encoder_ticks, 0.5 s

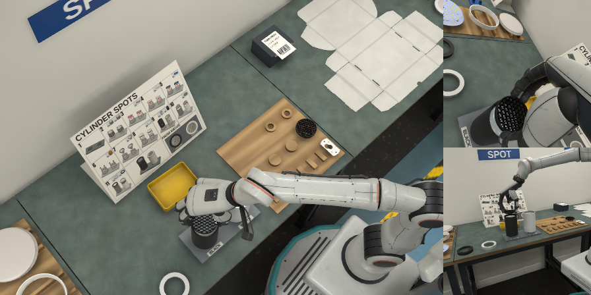R joints -35 -5 102 -16 54 -12, 504 329 188, 0 -1 -100, 84 55 -1, 69, tips 21 21 176, 34 111 178, 9 112 178, -14 60 80, -31 60 72. Torso joints 323. Base. Camera 214 678 1566, 26 -36 -89, -76 -65 4
1651,1989,3211,1865,2662,1910,69,21,21,176,34,111,178,9,112,178,-14,60,80,-31,60,72,323,0,0,2048

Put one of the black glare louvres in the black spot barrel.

1680,1991,3219,1940,2657,1865,54,22,31,176,33,106,177,9,106,177,-14,61,80,-31,59,72,323,0,0,2048
